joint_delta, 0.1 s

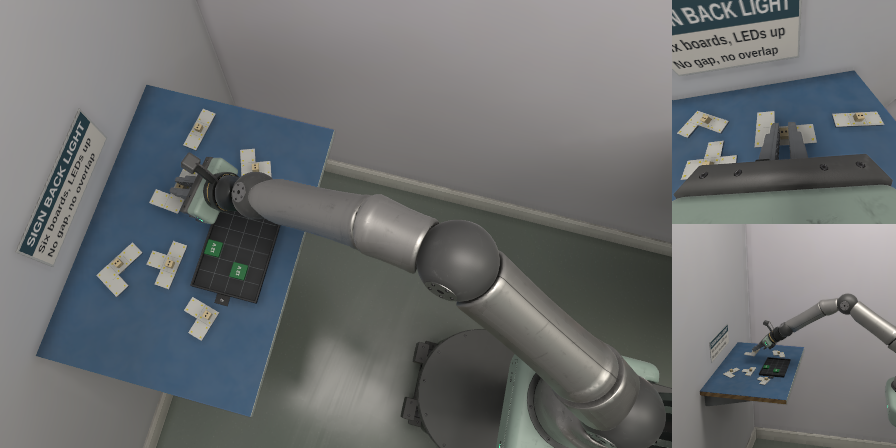R joints 20 54 7 72 61 5 109, 835 -198 1021, 79 -9 -60, -11 -99 0, 12. Torso joints 587. Base. Camera 457 66 1983, 7 -27 -96, -97 -26 0

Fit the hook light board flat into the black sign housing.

R618464690624465398427488 B500500500
